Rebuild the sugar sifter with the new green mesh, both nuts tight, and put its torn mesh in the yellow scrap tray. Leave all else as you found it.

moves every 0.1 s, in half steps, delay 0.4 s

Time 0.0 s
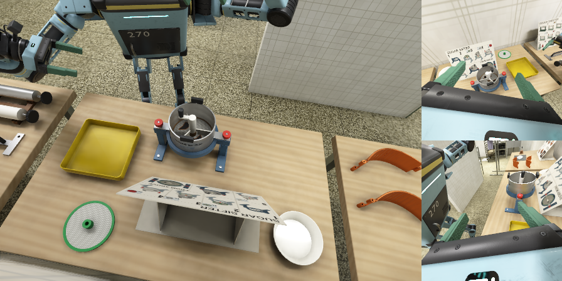C559 R401625396592536515519492402110e323664430 L498582410465542416418531549110e574610466

hold
B500501499
B502504497
B504508495
B506513492
B507517490
B509520487
B510523485
B512526483
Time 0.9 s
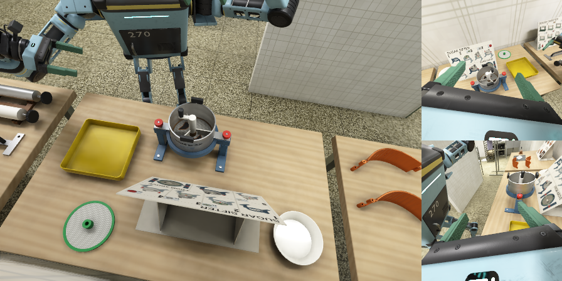C559 R402625396592536514518492402110e326664431 L499581409464542416419531550110e577610463

B513529481
B514532479
B515534478
B516536477
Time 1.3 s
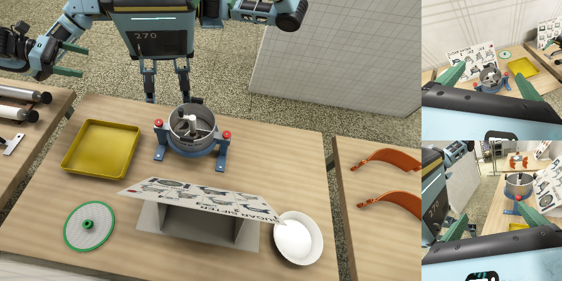C559 R407625395593536510514492401110e333664433 L505581404461542418421531553110e585610454

B517537476
B517537476
B517537476
B517537475
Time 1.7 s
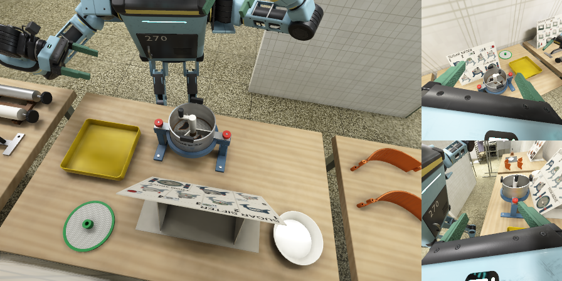C559 R415625393593536504508492401110e344664436 L514581396456542421425531558110e597610440

B517537475
B517536477
B516535478
B515533479
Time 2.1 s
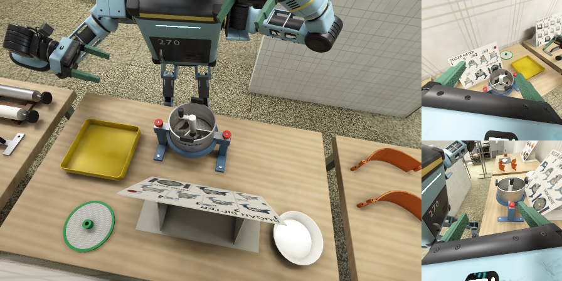C559 R424625390593536497500492400110e356664438 L522581385450542424429531564110e608610423

B513530480
B512527482
B511524484
B510521486
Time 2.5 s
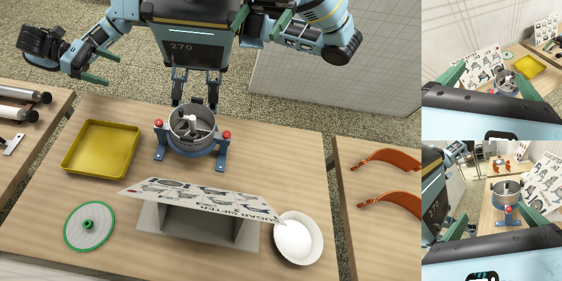C559 R432625386593536491493492401110e367664440 L530582375445542428434530568110e618610407

B508518489
B506514491
B504510494
B502506496
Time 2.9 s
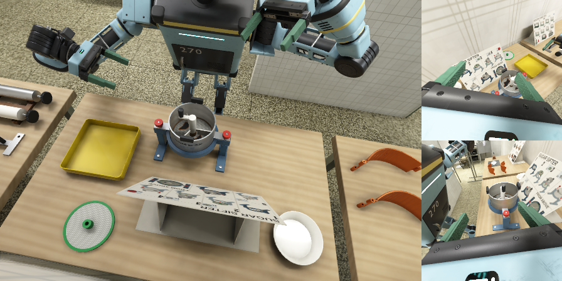C559 R438625383592536486488492401110e375664440 L535582367441542431437530572110e624610395

hold
hold
hold
hold
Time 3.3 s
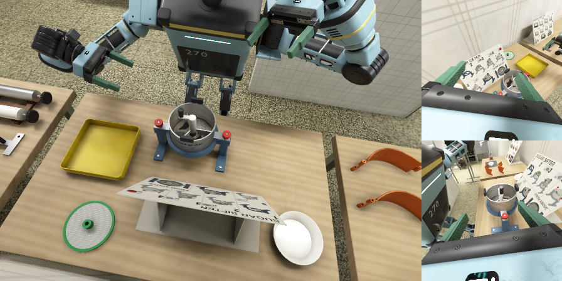C559 R441625382592536484486492401110e379664440 L538582363439542432439530573110e627610390

L500496496501498503500
L498490492497498508500
L496484491495496511500
L496480488495494516500
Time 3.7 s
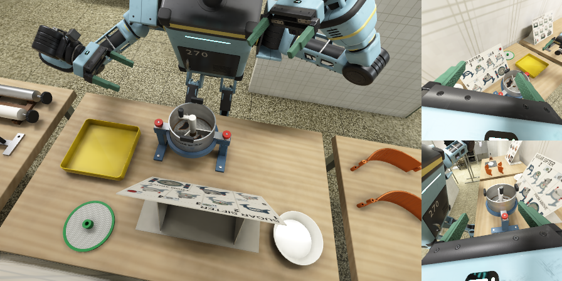C559 R440625382592536483485492401110e379664440 L537581363439542432439531573110e627610390

L493472484495494520500e502498504
L494466480492494524500e506500506
L497460479492492528500e504500505
L497454479490492531500e504506500
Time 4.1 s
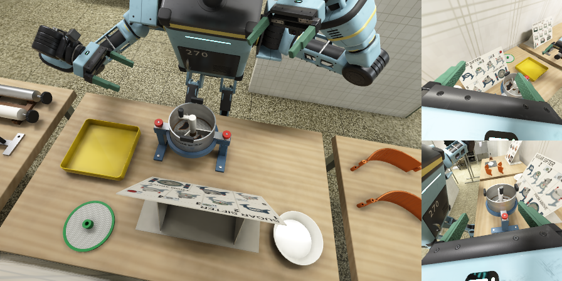C559 R441625382592536483485492401110e379664440 L537579361439536430436528571110e627611390

L497448479486494534500e503504502
L495444481484496537500e505506503
L498442485483498539500e504504505
L499436490483502539500e505506503
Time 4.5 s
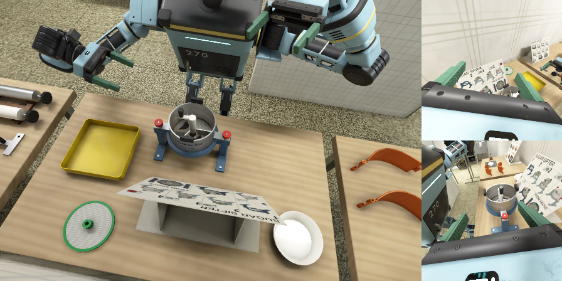C559 R441625382592536483485492401110e379664440 L536571357437521425427518566110e628611390

L502432497480506539500e504504505
L502434504476508539500e505508503
L500436512475512536500e505508503
L496442521473516533500e504504505
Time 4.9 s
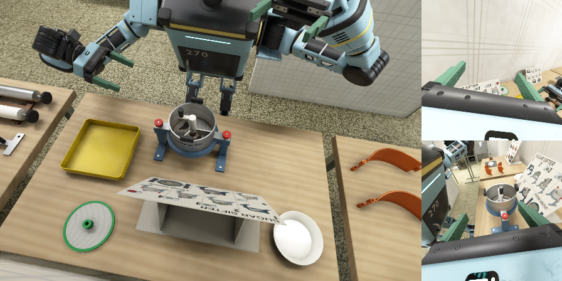C559 R441625382592536483485492401110e379664440 L535559353437494423423505563110e628611391

L495450530472520530500e505510503
L492454540471524524500e505508503
L489466545471526517500e507508504
L483480551471530508500e507508504
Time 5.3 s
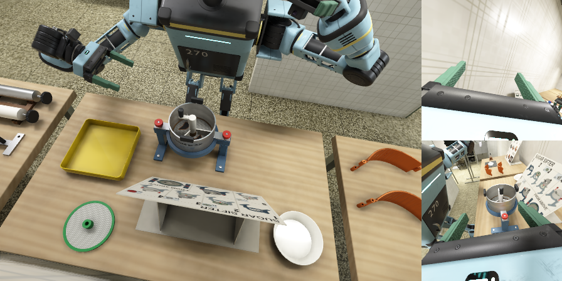C559 R441625382592536483485492401110e379664440 L535544354437464431428495569110e630613392

L475494555473532502500e505508503
L470510556475532494500e505506503
L465526556478534486500e504508505
L463542552480532478500e507508504
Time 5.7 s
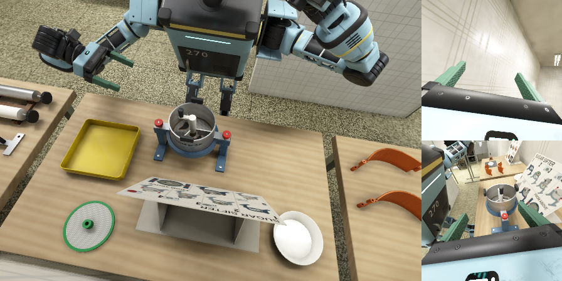C559 R441625382592536483485492401110e379664440 L533536363434441454442501582110e631614393

L459558547483532471500
L500500500500500500500
hold
hold
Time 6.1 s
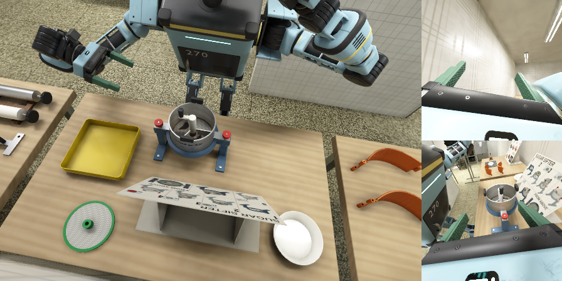C559 R441625382592536483485492401110e379664440 L526539375422440482465519592110e632616394

hold
hold
hold
hold
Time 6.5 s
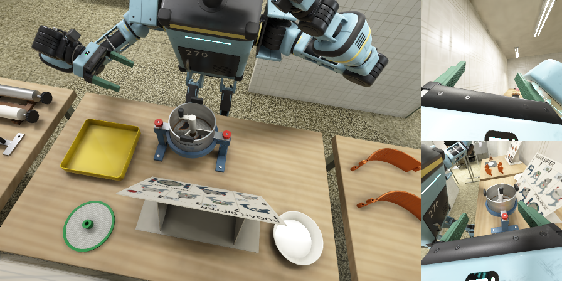C559 R441625382592536483485492401110e379664440 L525541377420442485468521592110e632615394

hold
Le504492505
Re499498502 Le507486511
hold
Le505488510
R500498500500500500460 L500498500500500500460
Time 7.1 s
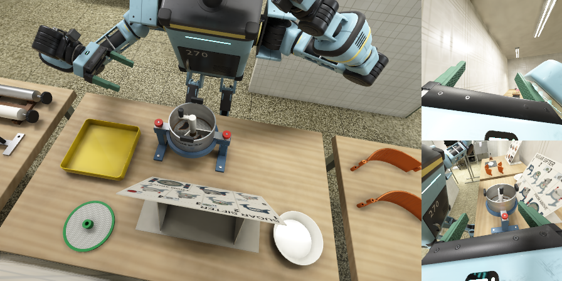C559 R441625382592536483485492401110e379664440 L525541377420442485468521592110e632615395

R496506495501510506460 L494514499501500494460e511484516
R489514484505526515460 L481540493506500483460e516478524
R483520478509538520460 L471562489509498470460
R480524478512542522464 L465578485513498464473
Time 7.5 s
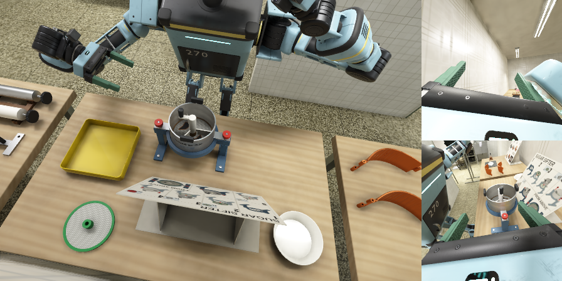C559 R441625382592536483485492401110e379664440 L525541377420442485468521592102e634612396

R480522478513542520500 L463582484514498462500
R480522478514540518500 L464586482515498460500
R480522478514540518500 L467584484515496460500
R482518484514534516500 L472570488513496468500
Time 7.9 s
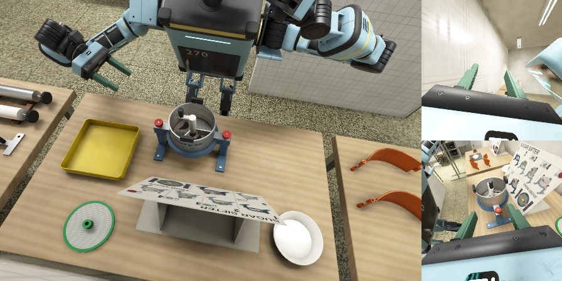C559 R438629378580549465463494407053e374659446 L519553374410460481471521593046e637606402

R486514489510526511500 L482550491509498478500
R489510491507520507500 L486538492508498484500e492482502
R491508492507518507500 L488532493507498485500e492492495
R493508493507516507500 L485536493508498484500e490488494
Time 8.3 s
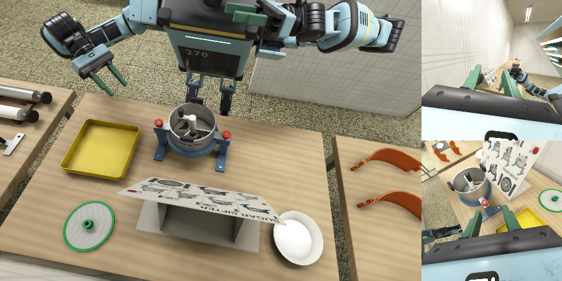C559 R434633374560563451438497421045e370652448 L512570372404487477475518595046e636593409

R493508493507516507500 L485536493508496484500e490486494
R490510494508518505500 L485538493509496482500
R486516489514528508500 L477564488513496471500e476478485
R481520486519536512500 L466592483518494459500e463472472
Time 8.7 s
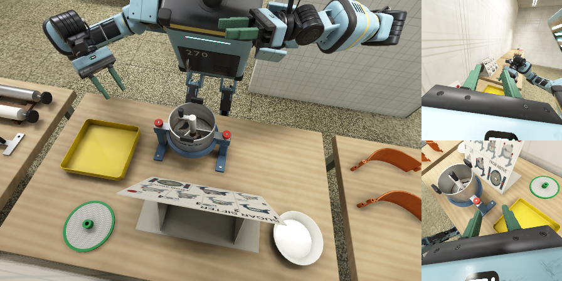C559 R432635372550568447428498431045e370649447 L509578370403499476476516596046e634590409

R486514489514528508500 L461606480521492454500e449476457
R492506495508514503500 L463606480522490453500e441482447
R498502499503506499500 L464608482522490453500e435494438
R500500500500502500500 L466604483523490455500e426504433
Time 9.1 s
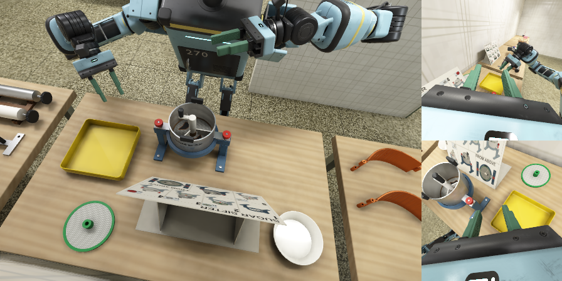C559 R429639370534577446416499446045e370646443 L504592368406522473475512596046e629586405

L467602484523488455500e422512433
L471594487521488459500e418508442
L476576490516490467500e430500461
L484552492510494476500
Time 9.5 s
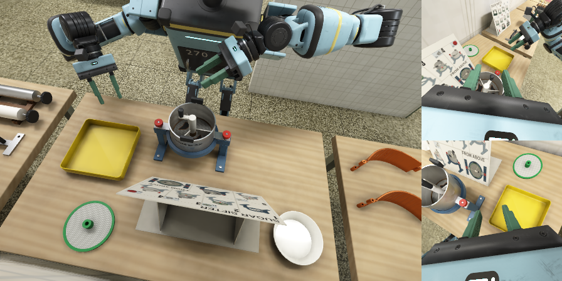C559 R428639369529579446412500452045e370646442 L497615364422557474472504596046e615584392

L493530496507496485500
L497514498504498493500
hold
hold
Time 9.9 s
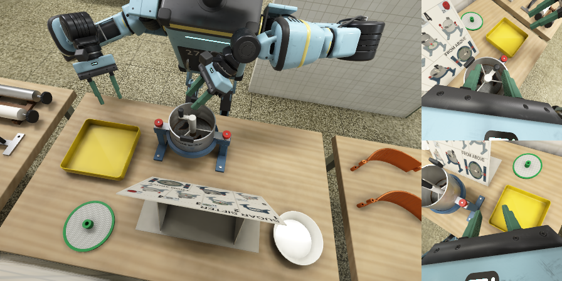C559 R428640369529579446412500452045e370646442 L491631361441578478465501594046e600585382

hold
L501518503
L502536501
L503548499
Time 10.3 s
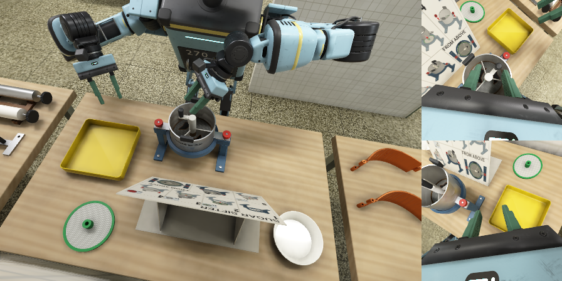C559 R428639369529579446412500452045e370646442 L491633361444580479465500594046e598585382

L502554501
L502556501e495512492
L502554501500498500500e495512492
L502550501e495516490
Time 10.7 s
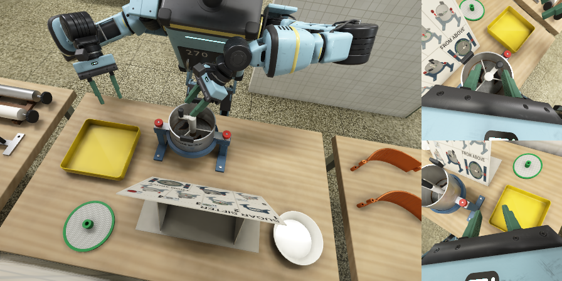C559 R428639369529579446412500452045e370646442 L491640361444580479465500594046e598587380

L502546501e495518490
L500530500
L500518500
hold
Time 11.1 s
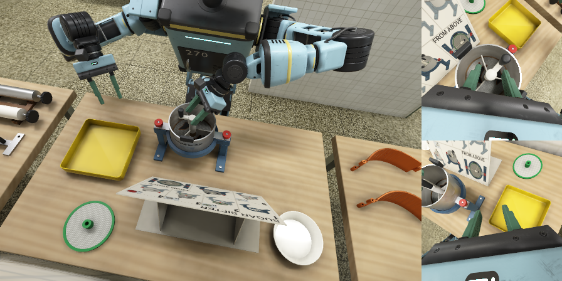C559 R428639369529579446412500452045e370646442 L492652361444580478464500593046e597591378

hold
L501500498500500500471
hold
hold
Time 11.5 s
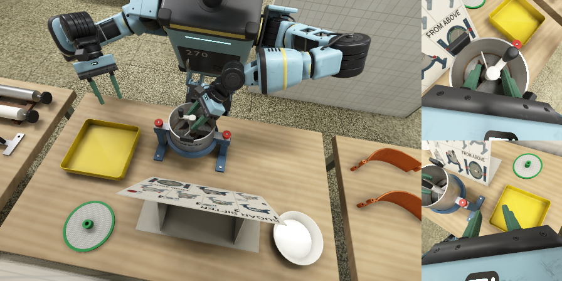C559 R428639369529579446412500452045e370646442 L492656361444580478464500593046e597593377

hold
hold
hold
L500472500
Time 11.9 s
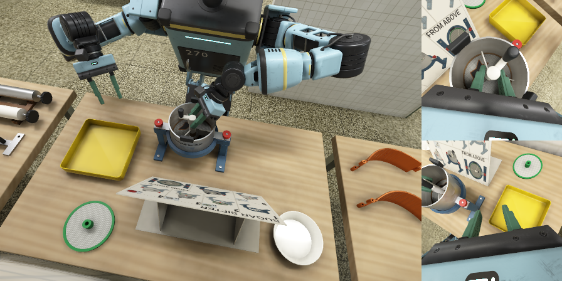C559 R428639369529579446412500452045e370646442 L492656361444580478464500593025e597593377

L500444500
L500424500
L500416500e506464520
L503412499e507462523
L513416498500496500500e515474521
